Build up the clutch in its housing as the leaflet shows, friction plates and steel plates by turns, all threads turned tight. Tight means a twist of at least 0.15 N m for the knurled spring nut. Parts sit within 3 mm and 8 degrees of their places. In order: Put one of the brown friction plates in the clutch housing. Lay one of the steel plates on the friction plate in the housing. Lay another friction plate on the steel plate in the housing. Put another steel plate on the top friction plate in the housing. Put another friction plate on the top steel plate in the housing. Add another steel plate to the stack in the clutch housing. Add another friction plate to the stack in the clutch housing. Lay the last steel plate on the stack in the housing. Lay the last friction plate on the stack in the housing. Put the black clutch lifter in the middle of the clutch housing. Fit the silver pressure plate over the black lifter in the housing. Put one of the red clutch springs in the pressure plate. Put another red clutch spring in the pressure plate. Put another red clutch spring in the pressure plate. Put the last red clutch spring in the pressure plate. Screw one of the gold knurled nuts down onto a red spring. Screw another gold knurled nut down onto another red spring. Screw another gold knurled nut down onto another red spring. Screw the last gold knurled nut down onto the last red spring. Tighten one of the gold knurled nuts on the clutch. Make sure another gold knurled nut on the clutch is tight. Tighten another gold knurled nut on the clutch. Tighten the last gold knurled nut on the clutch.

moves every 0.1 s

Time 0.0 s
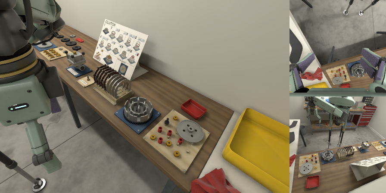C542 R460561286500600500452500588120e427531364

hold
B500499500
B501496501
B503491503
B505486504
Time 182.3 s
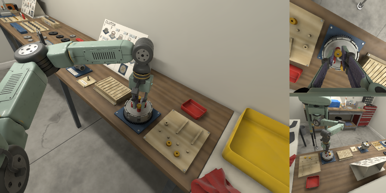C542 R503609360500600500405500532024e414562359

R500500500500467500500
R500499500500443500500
R500500500500440500500
R500500501500438500500
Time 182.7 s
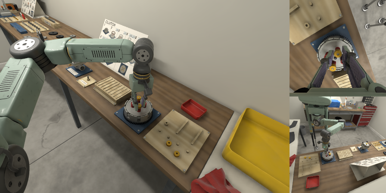C542 R503609360500600500410500456025e413558358

R500500501500439500500
R499500500500438500500
R499500500500438500500
R500499500500438499500
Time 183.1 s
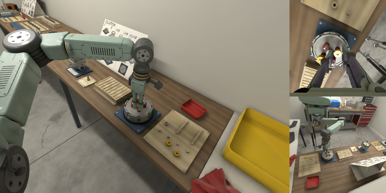C542 R503609360500600500479500402025e413552356

R500500500500438499500
R499500500500439500500
R499500500499440500500e500497499
R500500500500439500500
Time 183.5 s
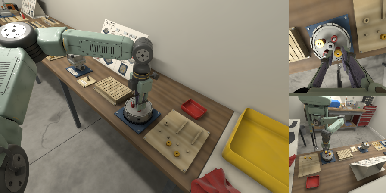C542 R503609360500600500563500422025e413546355

R500500500500439500500e500501500
R500499499500438500500e500501500
R500500499500438500500e498501500
R500500500500440500500e500503501
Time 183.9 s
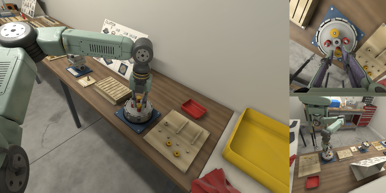C542 R503609360500600500600500500025e413546355

R500500500500447500491
R500500500500488500500
R500500500500532500500
R500500500500556500500
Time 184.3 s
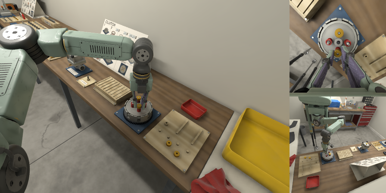C542 R503609360500600500600500499020e413548355

R500500500500562500500
R500500500500561500500e501520506
R500500500500561500500
R500500500500562500500
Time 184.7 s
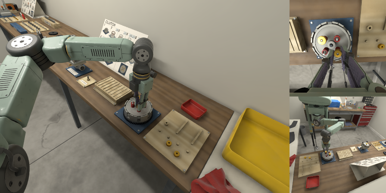C542 R503609360500600500562500421020e413555357

R500500500500562500500
R500500500500561500500
R500500500500562500500
R500500500500562500500
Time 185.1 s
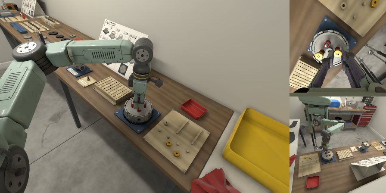C542 R503609360500600500478500403020e413561359

R500500500500561500500e502504501
R500500500500562500500e499495499
R501500500500561500500
R501500500500561500500
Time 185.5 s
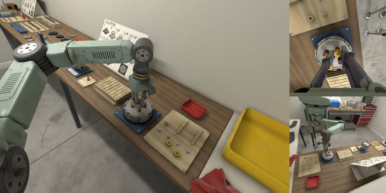C542 R503609360500600500410500457020e414561359

R501500500500562500500e499500500
R500500500500561500500e499494499
R500500500500552499510
R501500500500512499505
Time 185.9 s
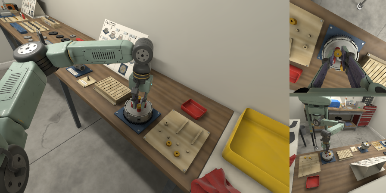C542 R503609360500600500405500532022e414562359

R501500500500466500500
R500500500500443501500
R499500500500440500500
R499500500500438500500
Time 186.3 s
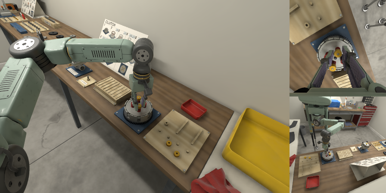C542 R503609360500600500411500454025e413558358

R500500500500439500500
R500500500500440500500
R499500501500439500500
R500500500500439500500
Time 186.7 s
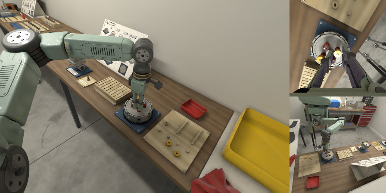C542 R503609360500600500480500402025e413551356

R500500500500439500500
R500500500500439500500
R499500500500439500500e497496498
R499500500500438499500
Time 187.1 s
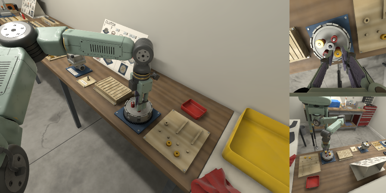C542 R503609360500600500563500423025e413546355

R500500500500438499500e498505501
R500499499500439500500e500503501
R500500499499439500500e501499500
R500500500499439500500e501500500
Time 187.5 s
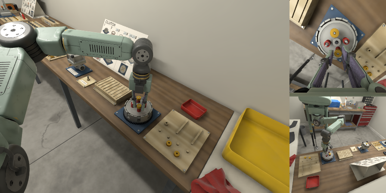C542 R503609360500600500600500501025e412546354

R500500500500443500500
R500500500500463500500e501496499
hold
hold
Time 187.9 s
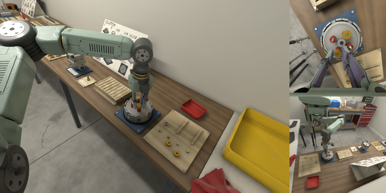C542 R503609360500600500590500543025e412545354

hold
R500500499500524500491
R500500499500549500500
R501500500500559500500
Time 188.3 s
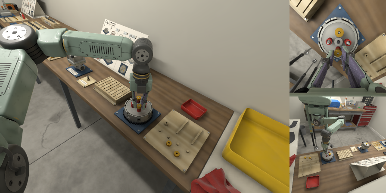C542 R503609360500600500600500500020e412548355

R500501501500560500500
R501501500500562500500
R501501500501562500500
R501501500500561500500
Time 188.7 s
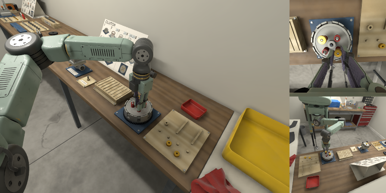C542 R503609360500600500562501422020e413554357

R501500500500561500500e502517504
R501501500500562500500
R501501499500561499500
R502501499499562500500
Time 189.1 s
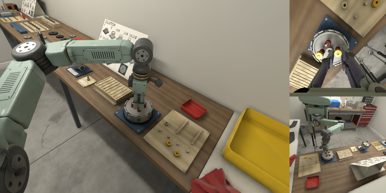C542 R503609360500600501479501402020e413560358

R501501499499562500500
R501501499500562500500e499496499
R501501498500561500500
R501501498500561500500
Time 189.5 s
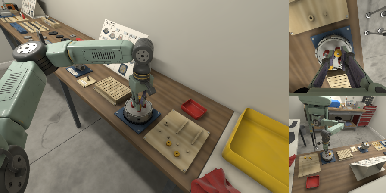C542 R503609360500600501406500466020e414562359

R501501498499561500500e500505501
R500501498499561500500e499495499
R500501499500554500510
R500500499500512500505
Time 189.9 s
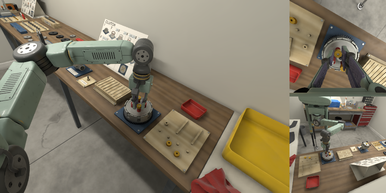C542 R503609360500600500405500531024e414561359

R500500500500467500500
R500500500500443500500
R500500500500439500500
R500500501500438500500
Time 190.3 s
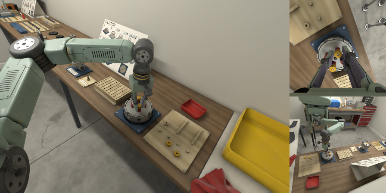C542 R503609360500600500411500455025e413557358

R500499501499438500500
R500500500500439500500
R499500500500439500500
R499500500500439499500
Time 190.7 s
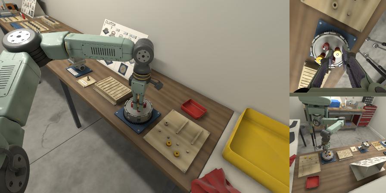C542 R503609360500600500491500400025e413549356

R499500500500439500500
R500500500500439500500e500488496
R500500500500438500500e500496499
R500500500500438500500e498497499
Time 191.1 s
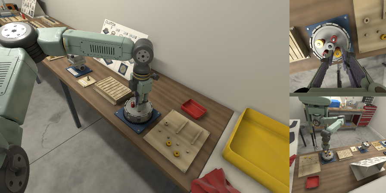C542 R503609360500600500564500423025e413546355

R500499500500438500500e499503501
R500500499500440500500
R500500499500438500500e500500500
R500500500500439500500e500502501
